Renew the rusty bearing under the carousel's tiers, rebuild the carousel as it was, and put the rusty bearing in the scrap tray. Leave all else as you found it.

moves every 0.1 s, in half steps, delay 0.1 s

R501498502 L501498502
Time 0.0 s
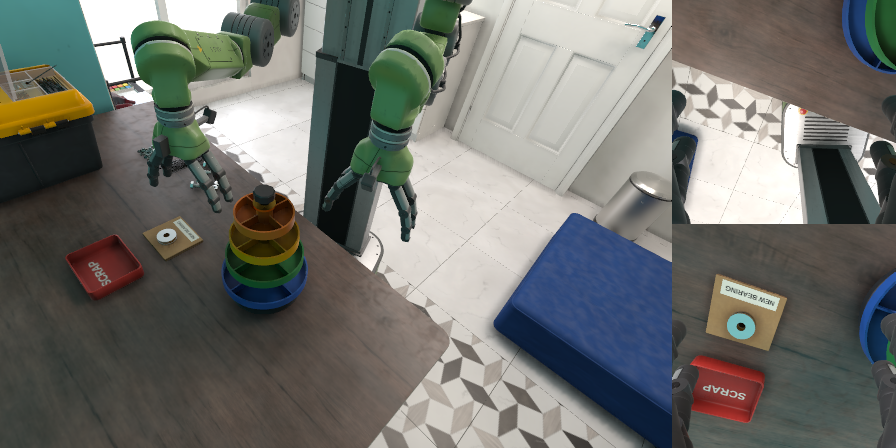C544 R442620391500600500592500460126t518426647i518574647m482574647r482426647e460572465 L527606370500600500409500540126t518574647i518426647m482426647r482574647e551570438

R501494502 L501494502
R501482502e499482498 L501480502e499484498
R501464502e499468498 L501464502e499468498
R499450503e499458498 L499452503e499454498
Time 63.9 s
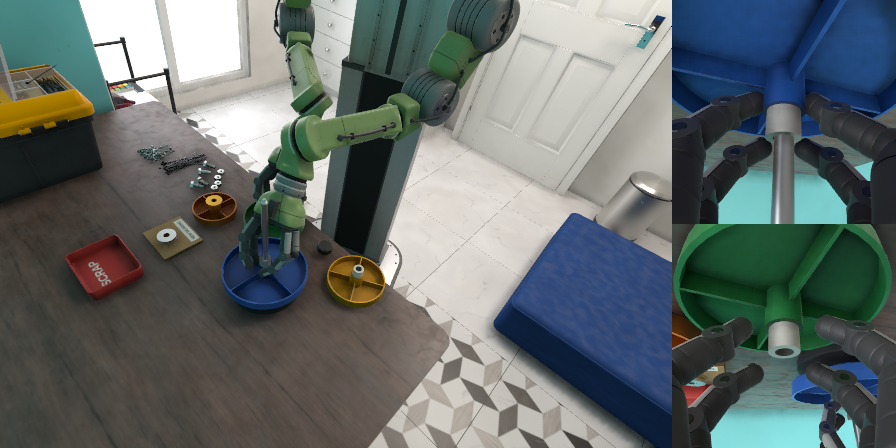C544 R481643413473582449587499451041t519472647i518529647m482525646r482475646e481574519 L480640363474581448590500456023t519520647i518481647m482485646r482515646e561580438

R518456531i500499500 L502490499t500474486i500538478m500531481r500469481
R514464527m500501500 L503478501m500523486r500477486
R511476519 L501458502t500473487i500539478m500525485r500475485
R508484512r500499500 L501436502
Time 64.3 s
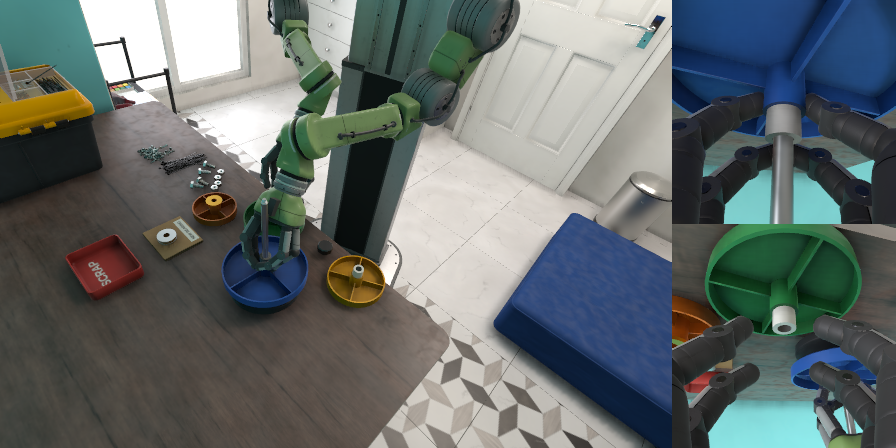C544 R485634419473582449587499451039t519472647i518528647m482527646r482473646e476571523 L480637363474581448590500456019t519517645i518482646m482495641r482505641e561580438

R505492506 L503416501
L503400501
Re500502500 L501390502e491478495
L501386502
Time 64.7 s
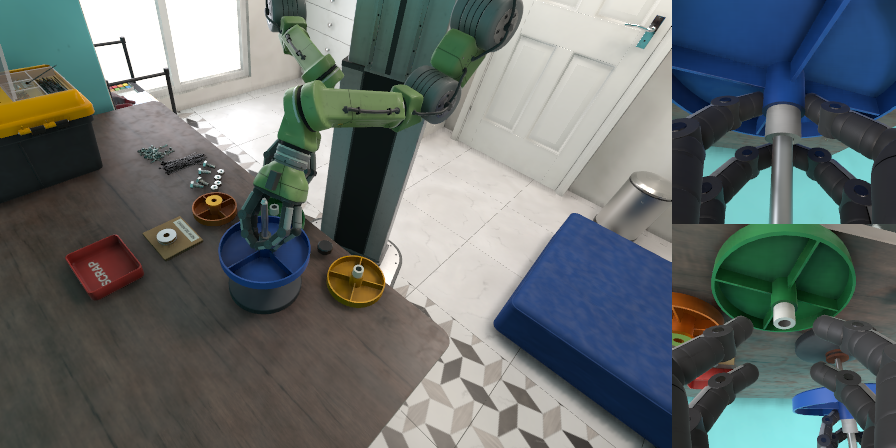C544 R485633420473582449587499451039t519472647i518528647m482527646r482473646e475571523 L480618363474581448590500456019t519517645i518482646m482495642r482505642e560577438

L501388502
L503394501
L503410501
L501428502
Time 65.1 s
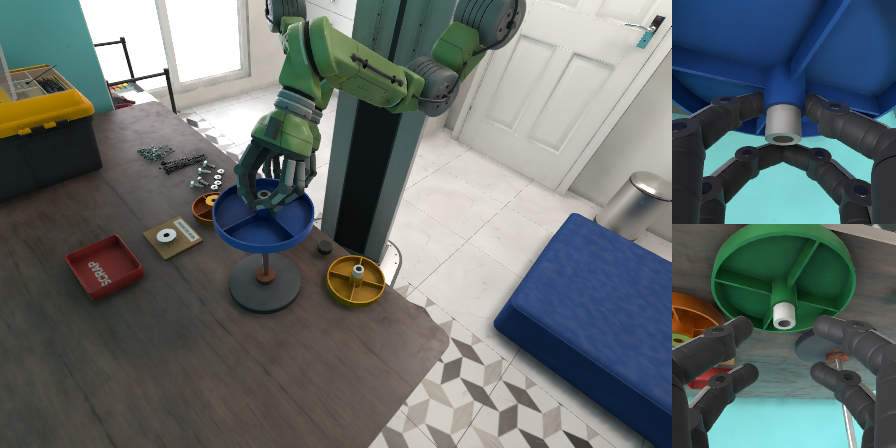C544 R485633420473582449587499451039t519472647i518528647m482527646r482473646e475571523 L480595363473581448590501456019t519517646i518482646m482495642r482505642e556572435

L501450502
L500468500
L502486499
hold
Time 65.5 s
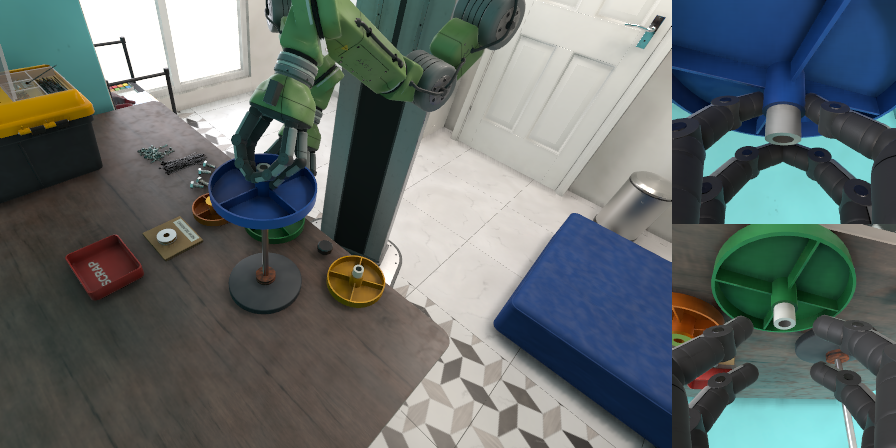C544 R485633420473582449587499451039t519472647i518528647m482527646r482473646e475571523 L480586363474581448590500456019t519517646i518482646m482495642r482505642e554570434

hold
hold
hold
hold
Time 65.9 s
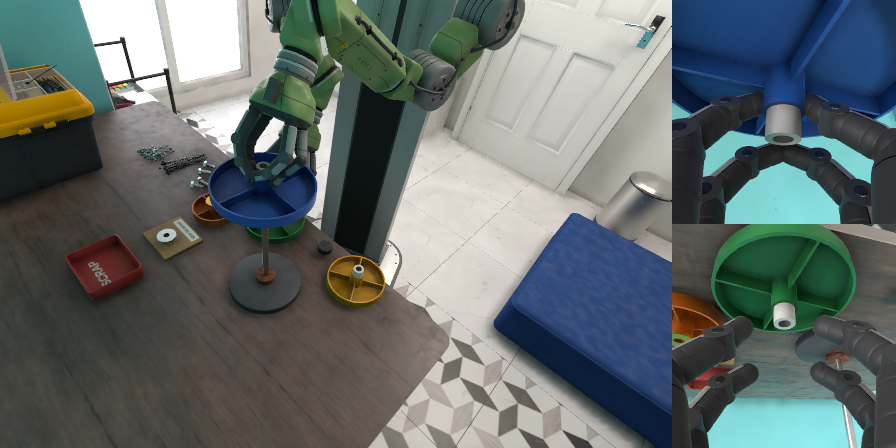C544 R485633420473582449587499451039t519472647i518528647m482527646r482473646e475571523 L480586363474581448590500456019t519517646i518482646m482495642r482505642e554570434

R505498502
hold
hold
hold
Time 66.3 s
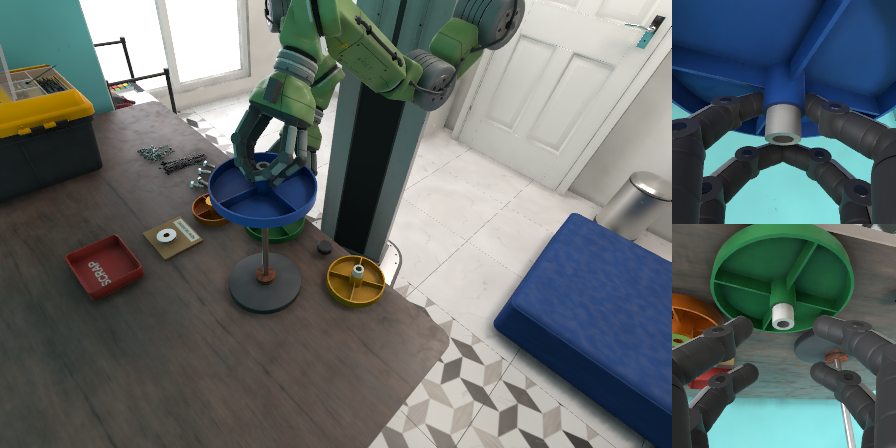C544 R486633420473582449587499451039t519472647i518528647m482527646r482473646e475571523 L480586363474581448590500456019t519517646i518482646m482495642r482505642e554570434

L504498494
L508498483
L515498465500498500500
L521498449502494499500
L525500429502492499500
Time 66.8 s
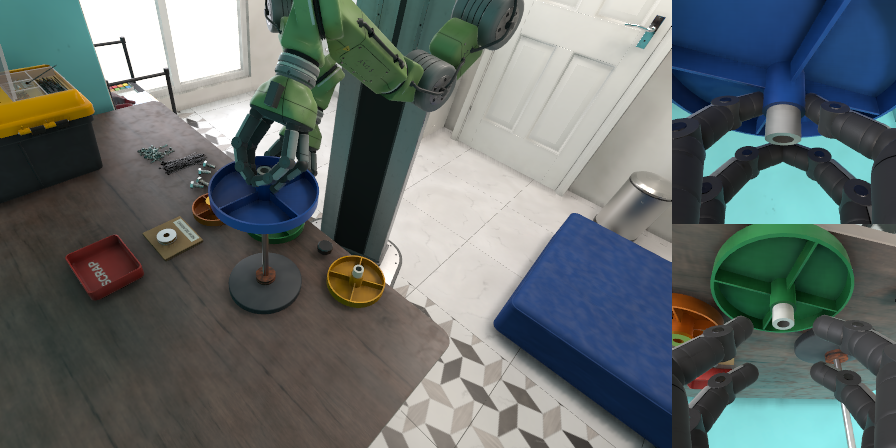C544 R486633420473582449587499451039t519472647i518528647m482527646r482473646e475571523 L482586357475581447590500457019t519517646i518482646m482495642r482505642e553569430

L530508414502492499500
L531524414502494499500
R502500499t499498500i500503500m500503500r500497500 L529542419502494499500
R501500493t499493500i500507500m500508500r500493500 L525566429500494500500
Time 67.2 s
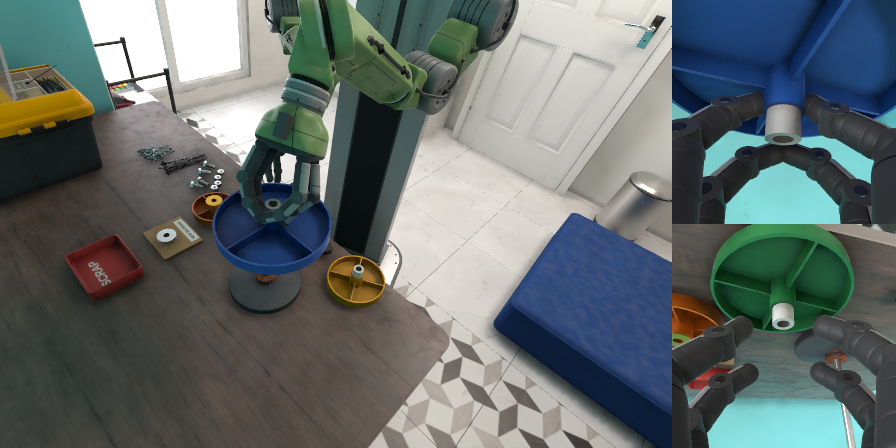C544 R486633420473582449587499451039t519472647i518528647m482527646r482473646e475571523 L488590339478583448592500462019t519517646i518482646m482495642r482505642e551567422

R502500484m500507500 L522580442498494501500
R500502467 L521590449
R502502451 L518594452498496501500
R504504430 L517596455
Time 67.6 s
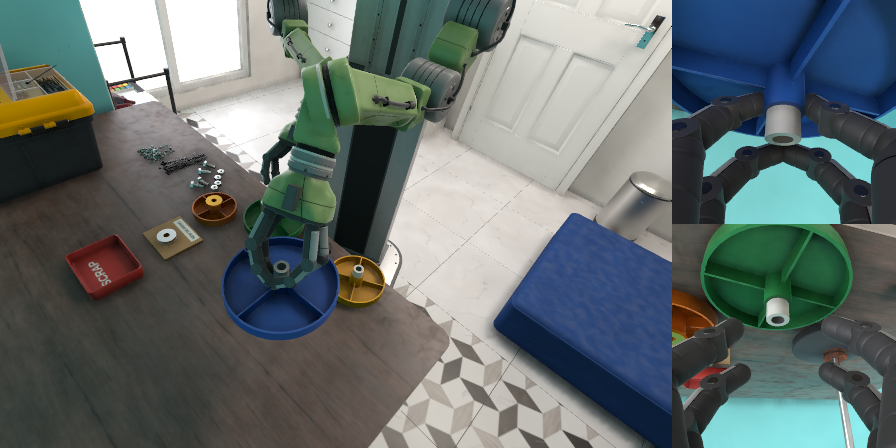C544 R485634414473582449587499451052t518466647i518534646m482534646r482466646e479574517 L492608326480583447594500465019t519517646i518482646m482495642r482505642e552569417

R504506415 L517596455500498500500
R502506407499500503500 L517596455500498500500
R502506407 L517594455498496501500
R503506409 L515584460
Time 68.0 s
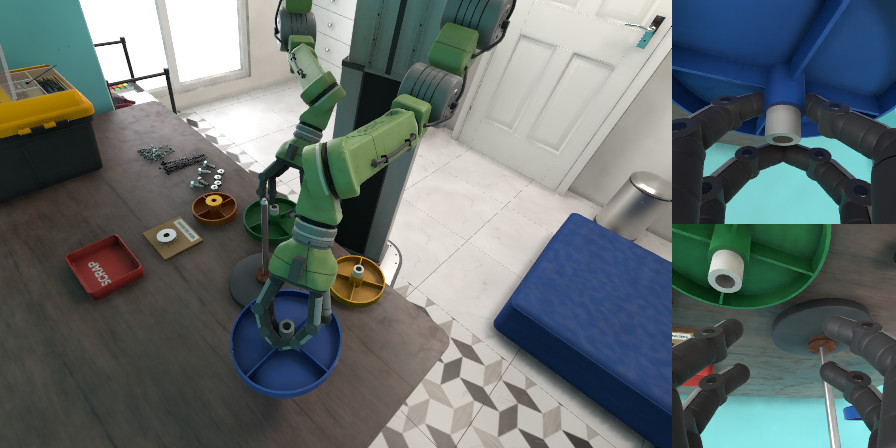C544 R486635395472581449587500451053t518465647i518534646m482534646r482466646e486579500 L496629315482583447594500467019t519517646i518482646m482495642r482505642e551568410

R503506413 L510570469498498501500
R502504427 L507558481
R501502445 L506546493496500502500
R501500462 L503532501496500502500e491492484
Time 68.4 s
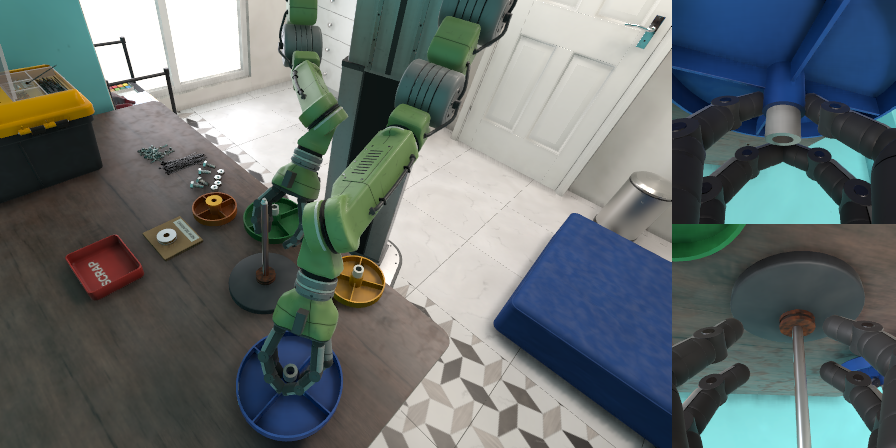C544 R486637377471581449587500451053t518465647i518534646m482534646r482466646e489580484 L498644308482582446595500468019t519517646i518482646m482495642r482505642e548562402

R500498480e504494474 L500520504496500502500
R501498493e501490488 L500508504e495496494
hold
hold
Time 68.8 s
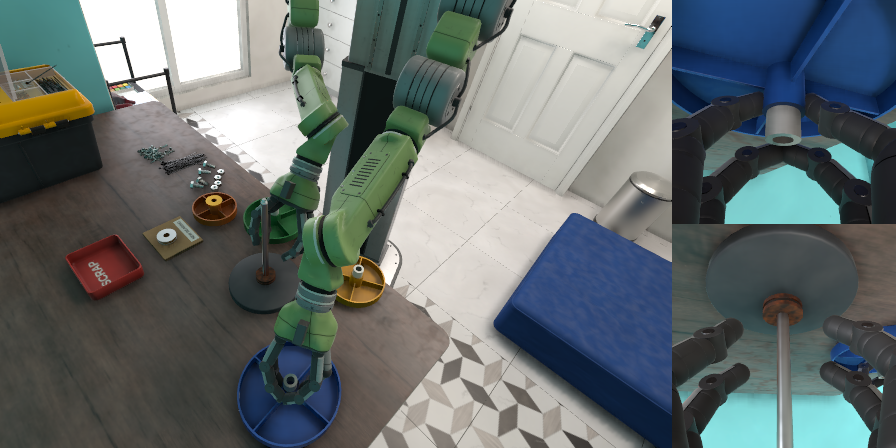C544 R486637373472581449587500451053t518465647i518534646m482534646r482466646e490579481 L498648308481581444595500469019t519517646i518482646m482495642r482505642e547562401

hold
hold
hold
R496502495500498500500
R492508488500496500500
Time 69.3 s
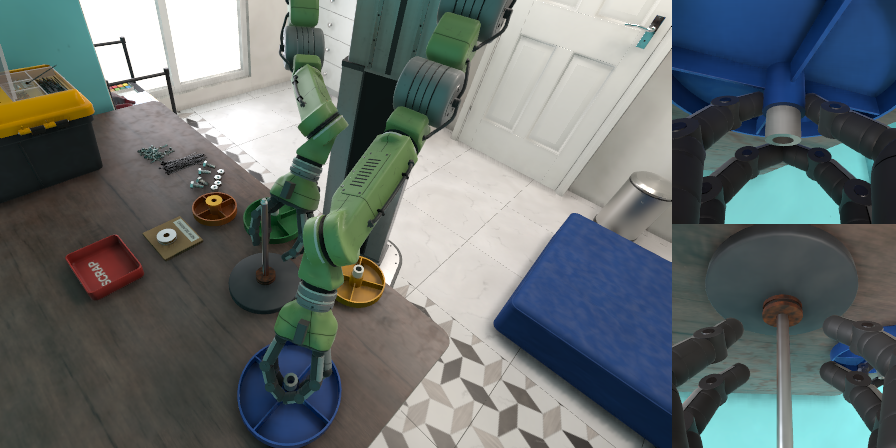C544 R486637373472581449587500452053t518465647i518534646m482534646r482466646e490579480 L498648308481581444595500469019t519517646i518482646m482495642r482505642e547562401

R486518478500496500500
R480526470500494500500
R481532467
R484536470
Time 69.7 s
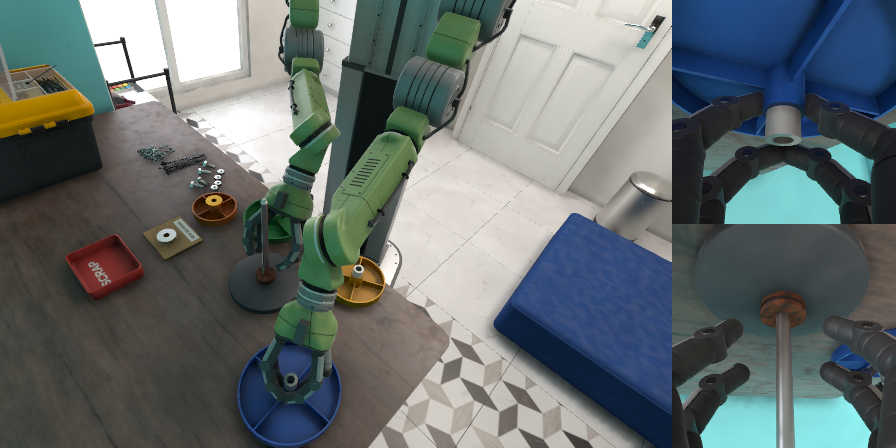C544 R483642367474581448589500455053t518465647i518534646m482534646r482466646e490579475 L498648308481581444595500469019t519517646i518482646m482495642r482505642e547562401

R488528479
R493518490
R498510496
R500508500t500503500i500497500m500498500r500502500
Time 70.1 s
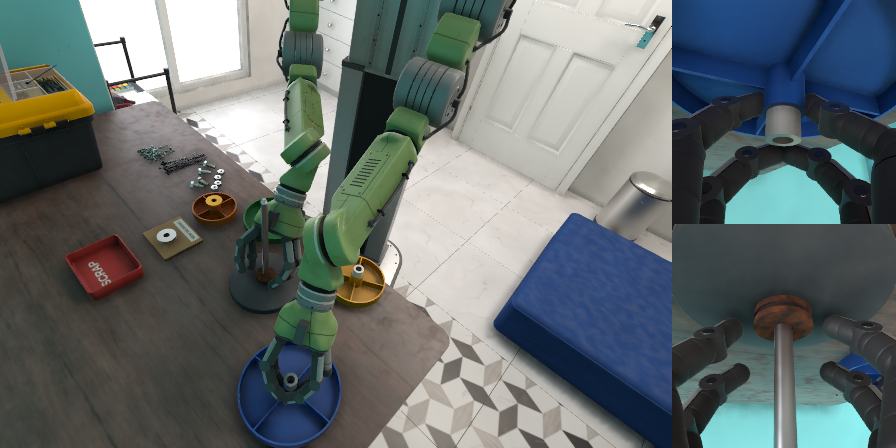C544 R480647363474581448589500455053t518465647i518534646m482534646r482466646e490579471 L498648308481581444595500468019t519517646i518482646m482495642r482505642e547562401

R501506502501496502500t500509499i500492500m500492500r500508500
R499504503501494502500t500513500i500489501m500488501r500512501
Rt500512500i500488500m500488500r500512500
Rt501513500i500487500m500488500r500512500
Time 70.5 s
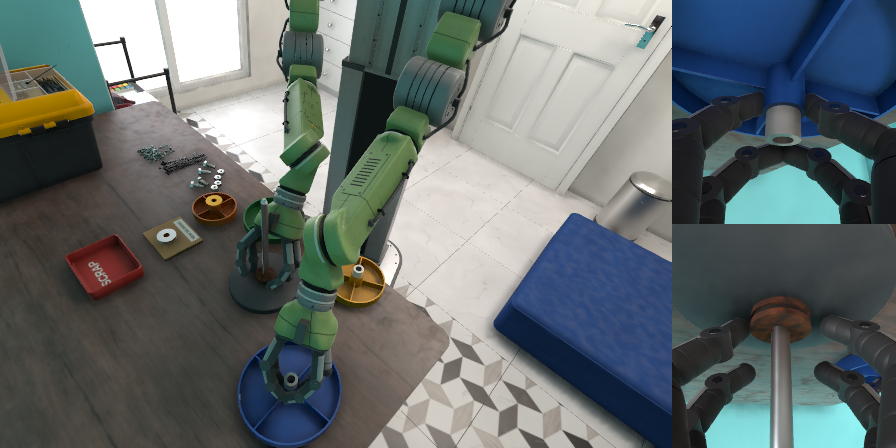C544 R481647363475581447590500457043t518473647i518532647m482526647r482474647e490579471 L498648308481581444595500469019t519517646i518482646m482495642r482505642e547562401

Rt501501499i500486499m500494500r500506500
Ri500485499m500495500r500504500
R499502503t500523491i500470488m500475488r500525488
R498496505501504502500t500542478i500448468m500454467r500546467
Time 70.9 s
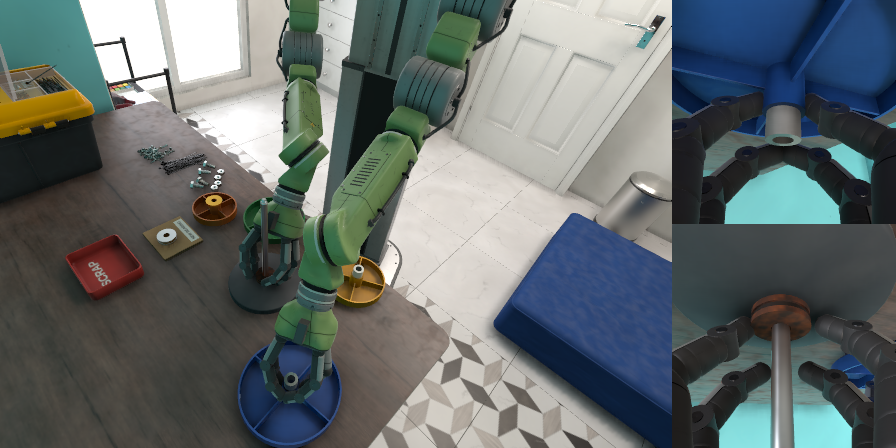C544 R481647362475581447591499458038t519473647i518527648m482516646r482484646e490579471 L498648308481581444595500469019t519517645i518482646m482495642r482505642e547562401

R498494505501524502500t500551464i500442448m500450449r500550449
R500492504500544500500t500546470i500445456m500460464r500540464
R501490502498554501500t500547467i500441449m500458460r500542460
R501490502498550501500i500441448
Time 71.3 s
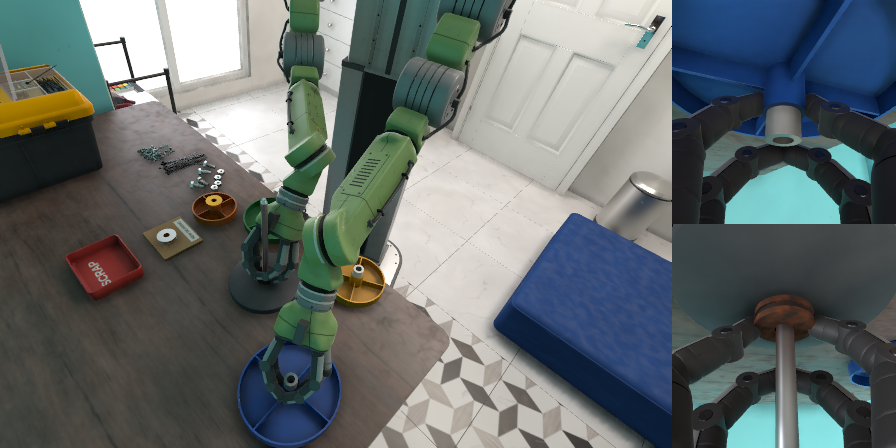C544 R480647363464581454579500439029t519478646i518524646m482504640r482496640e492578466 L498648308482581444595500468019t519517646i518482646m482495642r482505642e547562401

R503490501500510500500
R504490500500468500500
R504490500500448500500
R504490500500452500500
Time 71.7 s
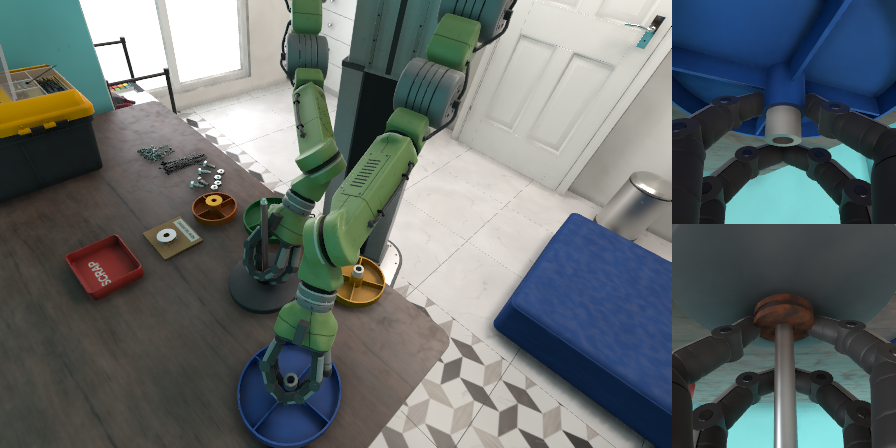C544 R480647363464581453580500440029t519478646i518523646m482504640r482496640e491578468 L498648308481581444595500468019t519517646i518482646m482495642r482505642e547562401

R503490501500490500500
R503490503499530498500
R503488503500550500500
R503488501500548500500
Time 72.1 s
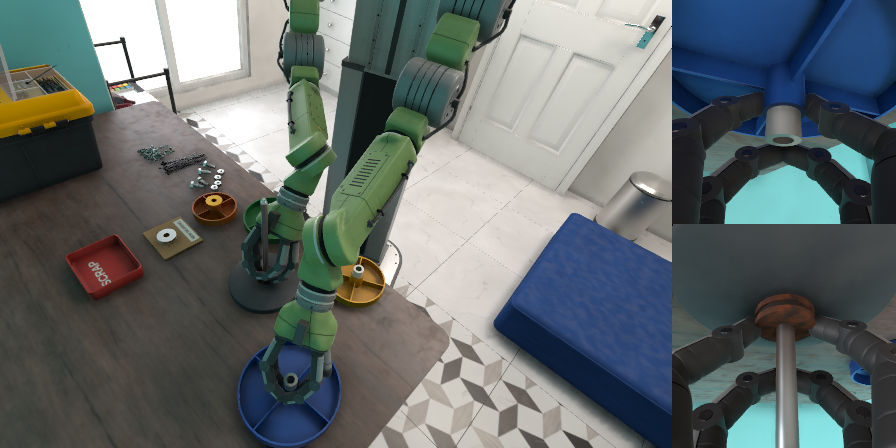C544 R479647363464581454579500439029t519479645i518524646m482504640r482496640e492578466 L498648308482581444595500468019t519517646i518482646m482495642r482505642e547562401

R503488501500510500500
R504488500499468498500
R504488500499448498500
R504486500500446500500t499538479i500449465m500465472r500535472
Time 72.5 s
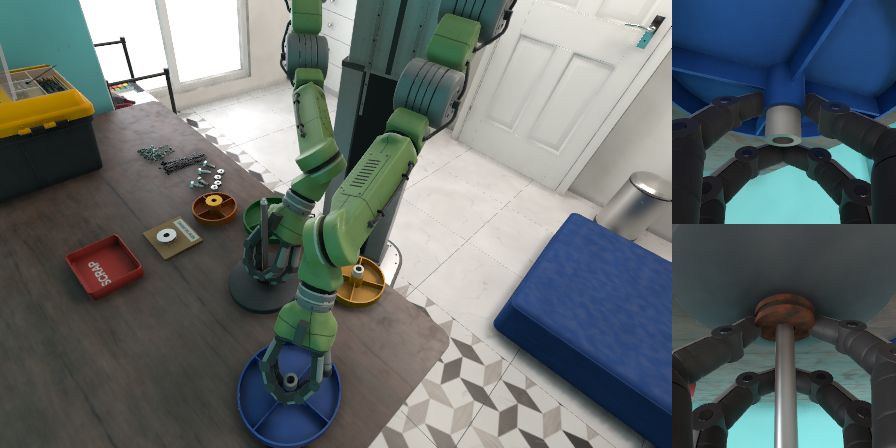C544 R479647363464581453580500440029t519479645i518524646m482504640r482496640e491578469 L498648308481581444595500468019t519517646i518482646m482495642r482505642e547562401

R504486500500464500500t500514495i500479493m500486493r500514493
R504488500499482498500t500499500i500500501m500499500r500501500
Rt500498500i500501500m500501500r500499500
Ri500501499m500501499r500499499
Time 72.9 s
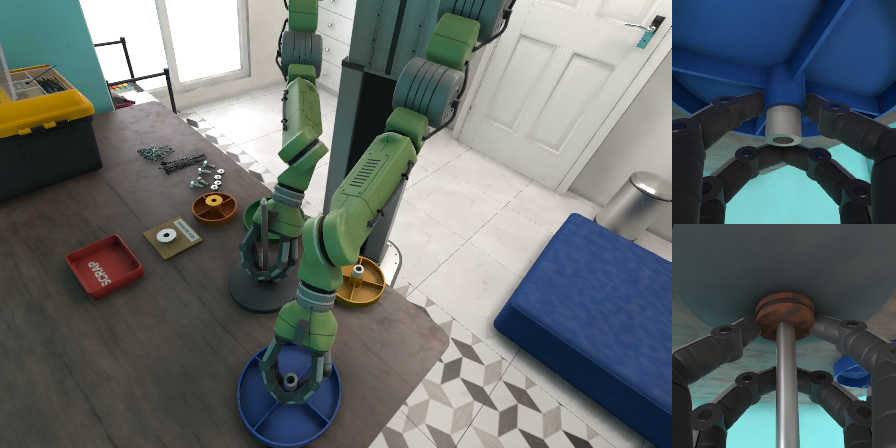C544 R480646363476581446591500459033t520476646i518525648m482506641r482494642e489579472 L498648308481581444595500468019t519517646i518482646m482495642r482505642e547562401

R502502504500502500500t500499499i500502499m500501499r500499499
R501508502500504500500t500494500i500506500m500507501r500493501
R501508502500506500500t499486501i500510500m500521504r500479504
R501506502500506500500t499486501i500508500m500523505r500478505
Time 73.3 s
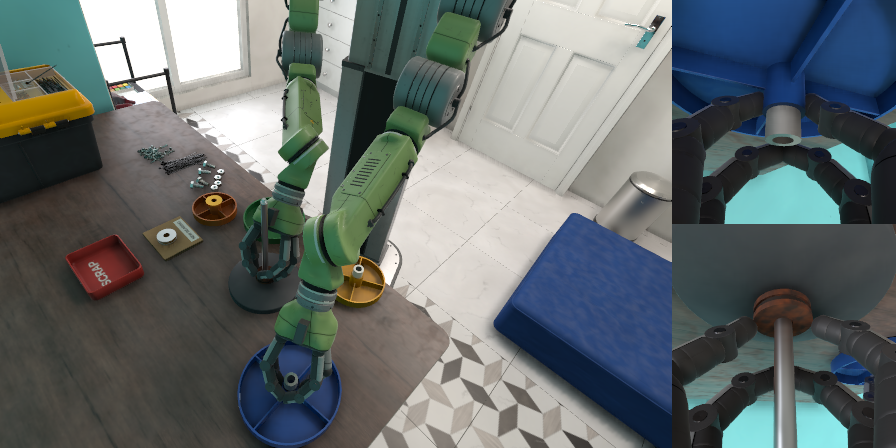C544 R480646363475581447590500457041t519472645i518529647m482511642r482489642e490579471 L498648308481581444595500468019t519517646i518482646m482495642r482505642e547562401

Rt499494501i500504500m500518504r500482504
Rt500502500m500510502r500490502
hold
Rm500503500r500497500
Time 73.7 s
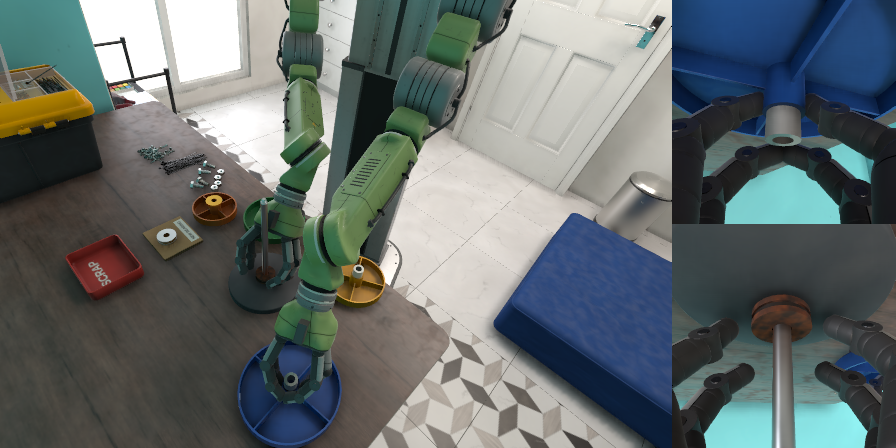C544 R481647363474581447590500455054t518464646i518534647m482532646r482468647e490579471 L498648308481581444595500468019t519517646i518482646m482495642r482505642e547562401

hold
hold
R498500501
hold
hold
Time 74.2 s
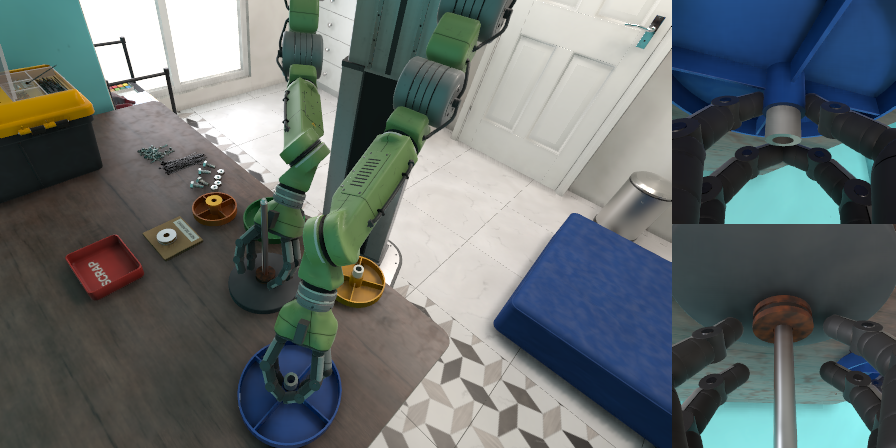C544 R480647363474581447590500455053t519465646i518534647m482534646r482466647e490579471 L498648308481581444595500468019t519517646i518482646m482495642r482505642e547562401

hold
R501500502500502500500
R501500502500506500500
R501502502500506500500
R501502502500504500500
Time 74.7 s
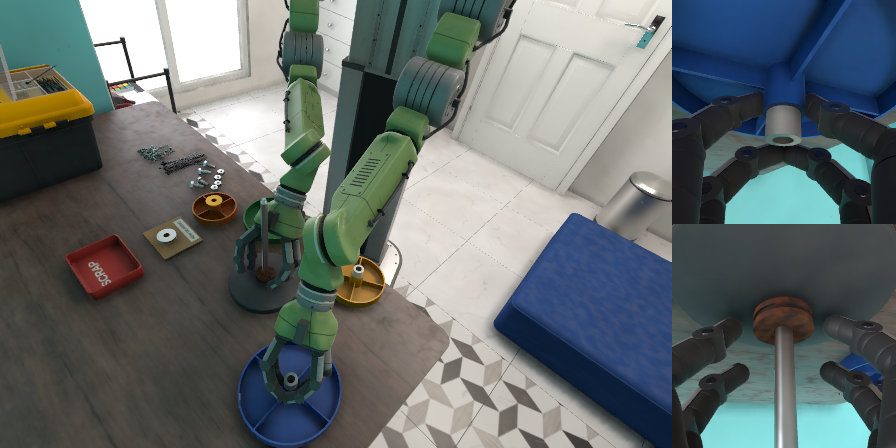C544 R480647363472581448588500453053t519465646i518534647m482534646r482466647e490579470 L498648308481581444595500468019t519517646i518482646m482495642r482505642e547562401

R501502502
R500504500t500502500i500497500m500497500r500503500
Rt500508500i500492500m500492500r500508500
R499502503501496502500t500512500i500488500m500488500r500512500
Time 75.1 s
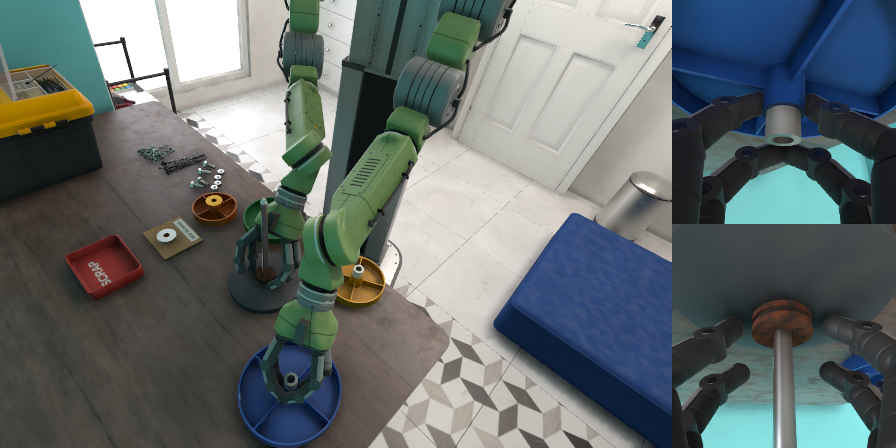C544 R480647363472581448588500452049t519468646i518533647m482532647r482468647e490579470 L498648308481581444595500468019t519517646i518482646m482495642r482505642e547562401

Rt500512500i500488500m500488500r500512500
Rt500512500i500487499m500488500r500512500
Rt500499500i500486499m500495500r500505500
Ri500486499m500496500r500504500
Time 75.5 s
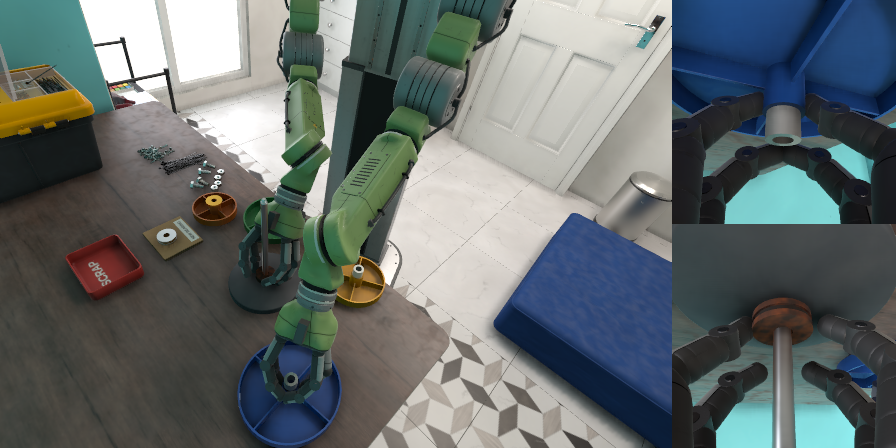C544 R480647363473581448589500454039t519475648i518530648m482518647r482482647e490579470 L498648308481581444595500468019t519517646i518482646m482495642r482505642e547562401

R499502503t500513496i500483495m500487495r500513495
R497498503t500535485i500457478m500462477r500538477
R496492502t500548470i500445456m500449455r500551455
R500486500t500547468i500442452m500458460
